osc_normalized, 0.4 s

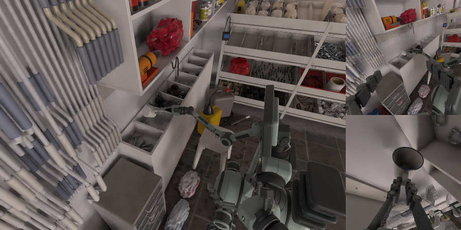R 815 -235 877, 88 47 7, -32 70 -64, 12. L 264 300 1204, 71 -66 -25, -68 -73 -2, 116. Camera 292 651 1783, 30 -67 -68, -92 -40 -2

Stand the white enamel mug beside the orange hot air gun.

[-0.225, -0.006, 0.170, -0.349, -0.068, 0.095, 1.00, 0.000, 0.000, 0.000, 0.000, 0.000, 0.000, -1.00]
